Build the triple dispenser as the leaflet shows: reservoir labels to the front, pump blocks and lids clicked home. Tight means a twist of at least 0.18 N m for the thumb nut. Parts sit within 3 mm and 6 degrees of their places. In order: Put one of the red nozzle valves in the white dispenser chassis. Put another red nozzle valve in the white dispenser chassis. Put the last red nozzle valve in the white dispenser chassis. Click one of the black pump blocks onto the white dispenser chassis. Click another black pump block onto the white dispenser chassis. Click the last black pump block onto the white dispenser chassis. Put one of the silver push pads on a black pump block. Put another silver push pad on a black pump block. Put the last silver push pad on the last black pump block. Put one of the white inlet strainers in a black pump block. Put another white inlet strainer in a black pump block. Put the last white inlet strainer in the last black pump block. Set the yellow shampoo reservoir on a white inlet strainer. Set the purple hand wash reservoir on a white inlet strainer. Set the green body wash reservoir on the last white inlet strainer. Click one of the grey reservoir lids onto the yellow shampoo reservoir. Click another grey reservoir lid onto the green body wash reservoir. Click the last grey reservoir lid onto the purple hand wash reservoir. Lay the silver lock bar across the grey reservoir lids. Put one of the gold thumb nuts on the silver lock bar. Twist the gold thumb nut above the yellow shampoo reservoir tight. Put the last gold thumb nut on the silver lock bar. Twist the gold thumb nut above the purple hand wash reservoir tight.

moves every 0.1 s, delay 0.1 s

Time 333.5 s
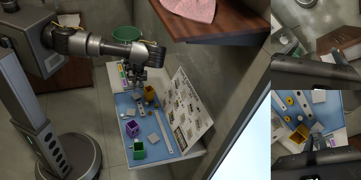C545 R504741497500600507400500493019e520639442 L353671626500600500412500547110e299586598

R472493535500463500500
R473494536500463500500
R474495537500463500500e495499549
R475496537500463500500
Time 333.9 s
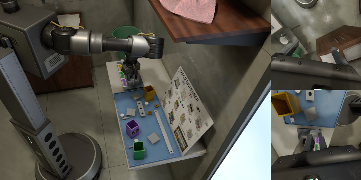C545 R493739512496600506418500443019e520640459 L352671626500600500412500547110e299586598

R476496538500463500500
R477497539500463500500
R479498540500463500500
R482500541500464500500
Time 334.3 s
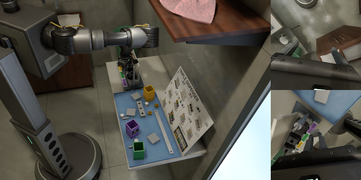C545 R484738526494600503453500412019e517639479 L352671626500600500412500547110e299586598

R485503544500463500500e478497550
R491509546500467500500e475500548
R497514547501472500500e474504543
R502519538504481500500
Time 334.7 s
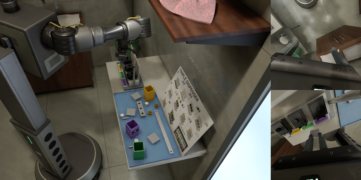C545 R478740547493600499507499400019e508639499 L352671626500600500412500547110e299586598

R506521526508489501500
R506519512509495501500
R504513502509499501500
R501506498
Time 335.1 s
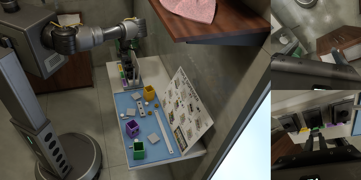C545 R480747557492600505522507403019e504644505 L352671626500600500412500547110e299586598

R500502499
hold
hold
R500500500
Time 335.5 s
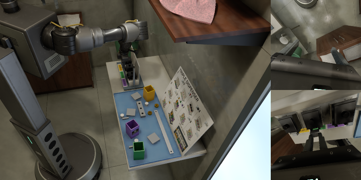C545 R480749557491599510522512403019e505645502 L352671626500600500412500547110e299586598

R502502499
R503504499
R502504499
R501503499
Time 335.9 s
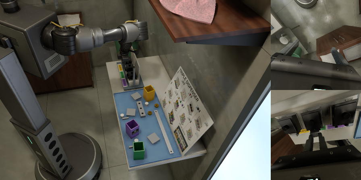C545 R481750557491599510522512403019e505646502 L353671625500600500412500547110e299586598

R500503499498500500500
R500504500495500499500
R499505501492500498500
R500505501491500498500
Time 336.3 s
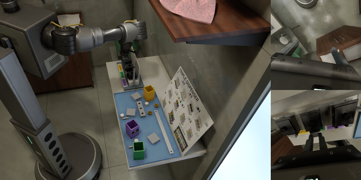C545 R481751557492600506522507403019e504646504 L352671626500600500412500547110e299586598

R499505501
R499505500498500499500
R500505499
R500505499
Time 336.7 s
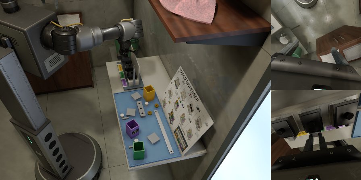C545 R480754557494600499522500402019e499648510 L352671626500600500412500547110e299586598

R500504500
hold
hold
hold
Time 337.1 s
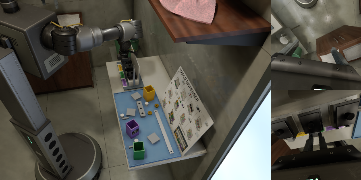C545 R480754557494600499522500402019e498649510 L352671625500600500412500547110e299586598

R500500500
hold
hold
hold
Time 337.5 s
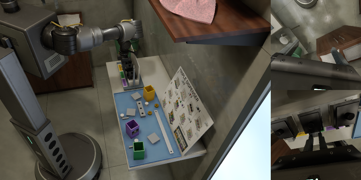C545 R480754557494600499522500402019e499649510 L352671626500600500412500547110e299586598

hold
R500501500500500500510
R500501501500500500507
hold
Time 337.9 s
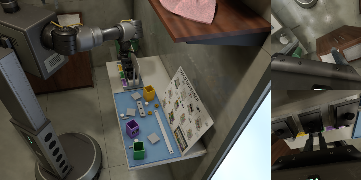C545 R480755557494600499522500402021e499649510 L352671626500600500412500547110e299586598

hold
R500497500
R501491500
R503482496500501500500
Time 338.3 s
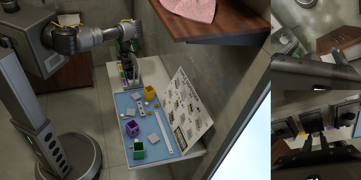C545 R480754557494600499522500402026e499649510 L352671626500600500412500547110e299586598

R505474491500503500500
R508470481500509500505
R513467471500517500500
R517466464500525499514
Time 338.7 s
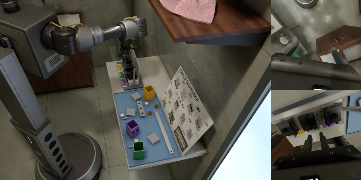C545 R483743552494600499513500401027e504642505 L352671626500600500412500547110e299586598

R519467461500529499500
R520469461499531499509e522482456
R522470461499532499500e519481456
R525474462499532499509e516483455
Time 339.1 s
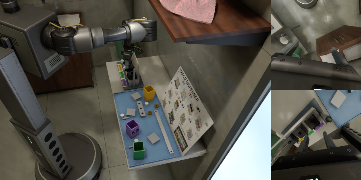C545 R491730536496600502471501404049e515635487 L353670625500600500412500547110e299586598

R529478460498532499500
R533488461498532499506
R535501463498531499500
R536515465498530499500
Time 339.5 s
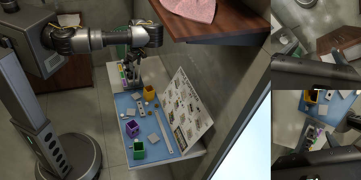C545 R503722520499600502432500427064e520630468 L352671626500600500412500547110e299586598

R535525469498527499500
R532531472499520499500
R529532474500511499500
R524531477
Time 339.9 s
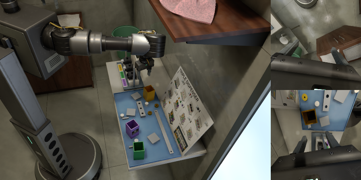C545 R517733507500600500411500454064e521634455 L353671626500600500412500547110e299586598

R517528483500501500500e499509493
R510522490e499507499
R504515497e499505502
R500509500e500502503
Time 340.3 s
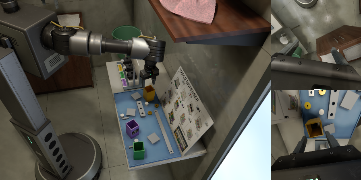C545 R523744501499600500410499456064e521638451 L353670625500600500412500547110e299585598

Re500502501
hold
hold
hold
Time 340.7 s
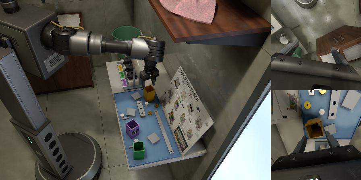C545 R523745501500600500410500456064e521639452 L352671626500600500412500547110e299586598

hold
R500505500
R500511499
R500514499
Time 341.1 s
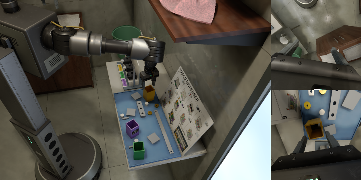C545 R523746501500600500410500456064e521640452 L352671626500600500412500547110e299586598

R500513500
R500513500
R500512500
R500509499
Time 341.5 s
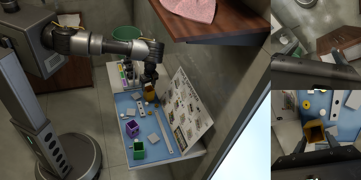C545 R523751501500600500410500456064e520643454 L352671626500600500412500547110e299586598

R499506501
hold
R500501500
hold
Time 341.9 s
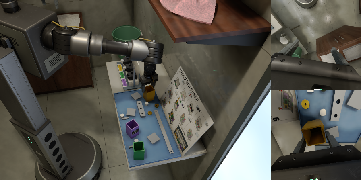C545 R523754501500600500410500456064e520644455 L352671626500600500412500547110e299586598

R500500499500500500480
hold
hold
hold
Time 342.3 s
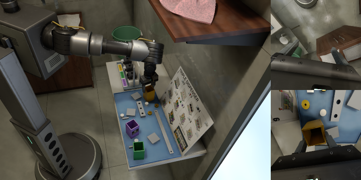C545 R523754500500600500410500456056e520644454 L352671626500600500412500547110e299586598

R500496500
R500491500
R495484499
R486478496
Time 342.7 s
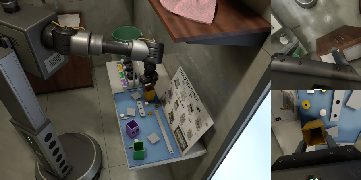C545 R523752500500600500410500456055e520644454 L353671626500600500412500547110e299586598

R475475493e502486487
R463477489e501489489
R455485487e500495491
R452496486e500501495
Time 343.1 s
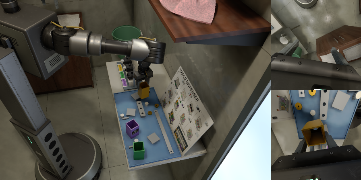C545 R511743497500600500410500456055e521639449 L352671626500600500412500547110e299586598

R454507486
R460515488
R470520491
R483523495
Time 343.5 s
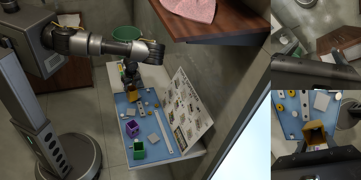C545 R493746492500600500410500456055e520641449 L352671626500600500412500547110e299586598

R492520498
R498513499
R499506500
R500504500
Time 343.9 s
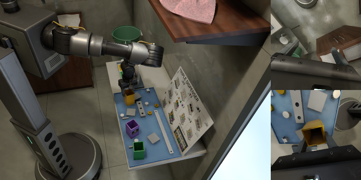C545 R490754491500600500410500456055e520647451 L353671626500600500412500547110e299586598

R500502500
hold
hold
R500500500500500500510
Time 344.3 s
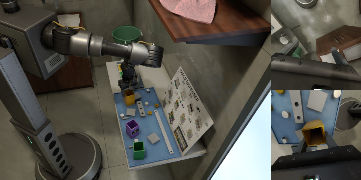C545 R490754491500600500410500456055e519647451 L352671626500600500412500547110e299586598

R500499500500500500507
hold
hold
hold
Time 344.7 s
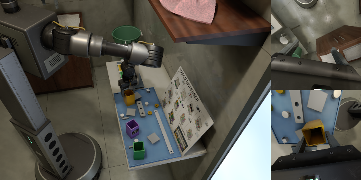C545 R490754491500600500410500456062e519647451 L352671626500600500412500547110e299586598

hold
hold
hold
R500494500
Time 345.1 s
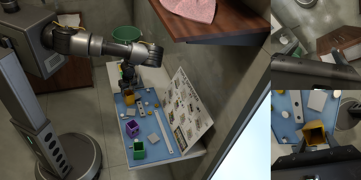C545 R490754491500600500410500456062e519647451 L352671626500600500412500547110e299586598

R500486500
R500478500
R501475501500498499500
R509479506499492499500
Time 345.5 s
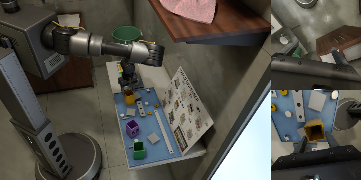C545 R490749491500600500410500456062e520645450 L353671626500600500412500547110e299586598

R517487512498485499496
R522496515498476499500e501492512
R524502516498469498484
R525506517498466498500
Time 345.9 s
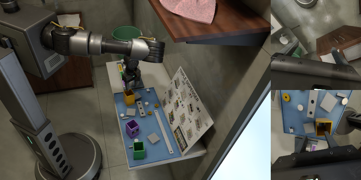C545 R498743496502600498425500434051e521640452 L352671626500600500412500547110e299586598

R525510517498465497488
R524513516498464497500
R522515514499464496495
R522516514500465496500e498504513
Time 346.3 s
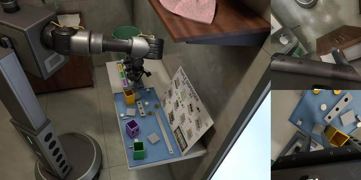C545 R508748503506600497467499406029e520641458 L352671626500600500412500547110e299586598

R522517514500464496500e498503514
R521516514500465497500
R520516514501468497500
R518518512501475497500
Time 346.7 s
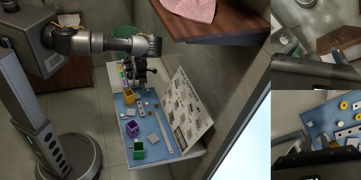C545 R517755508511599501516500401029e520643463 L352671626500600500412500547110e299586598

R515520509501482498500
R509518505501490499500
R503512502501496499500
R499506500
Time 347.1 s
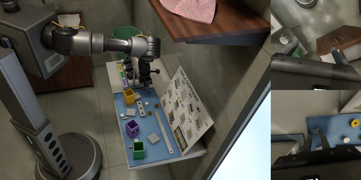C545 R522762512513599505538500407029e518647467 L353671626500600500412500547110e299586598

hold
hold
hold
hold
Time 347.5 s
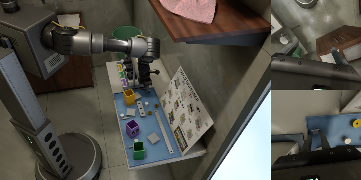C545 R522763512513599506538500408029e518648467 L352671626500600500412500547110e299586598

hold
R501500500
hold
hold
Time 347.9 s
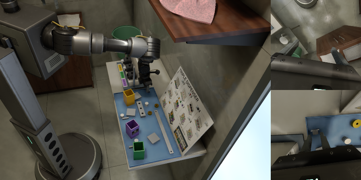C545 R522763512513599506538500407029e518648467 L352671626500600500412500547110e299586598

hold
R500505499
R501511499500501500500
R501514500
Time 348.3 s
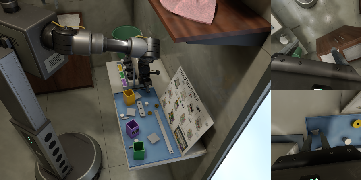C545 R522765512513599505538500407029e518648467 L352671626500600500412500547110e299586598

R500513501
R499510500
R500506500
R500502500
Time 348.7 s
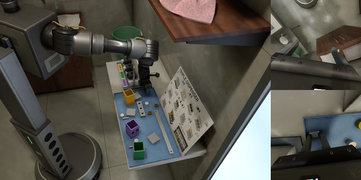C545 R522770512513599505537500407029e517652469 L353671626500600500412500547110e299586598

hold
R500500500500500500480
hold
R500500500
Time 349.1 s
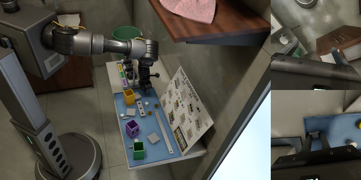C545 R522770512513599505537500407029e517653469 L352671626500600500412500547110e299586598

hold
R499499499
R500493499
R500484500
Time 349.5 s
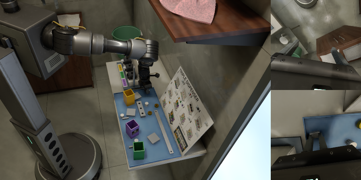C545 R522770512513599505537500407019e517653469 L352671626500600500412500547110e299586598

R500470501500501500500
R498457501e508471489
R497448502499502500500e508466488
R494444503e506468489
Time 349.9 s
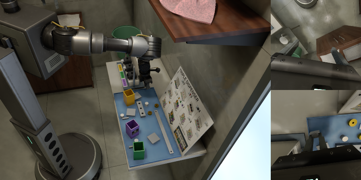C545 R522756512514599506536500407019e519645465 L353671626500600500412500547110e299586598

R492444505499502501500e504470492
R490445506500503501500
R486447510500503500500
R481449512499503500500
